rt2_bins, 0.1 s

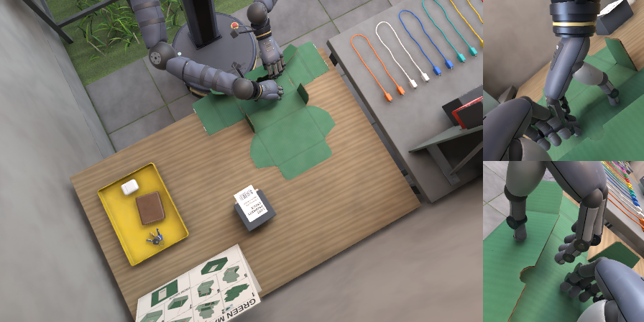R 577 -3 16, 3 1 -100, 8 100 1, 66, tips 9 5 123, 20 87 125, 4 87 125, -12 88 121, -28 89 109. L 511 45 51, 32 -3 -95, -94 7 -33, 42, tips 14 -15 125, 21 -72 125, 4 -72 125, -12 -73 122, -28 -75 109. Base. Camera 927 -303 1174, -14 7 -99, 48 88 0

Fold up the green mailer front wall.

0 128 128 128 128 128 128 85 128 128 128 128 128 128 128 128 128 128 128 128 128 128 128 124 128 136 128 128 128 217 128 128 128 128 128 128 128 128 128 128 128 128 128 128 128 128 128 128
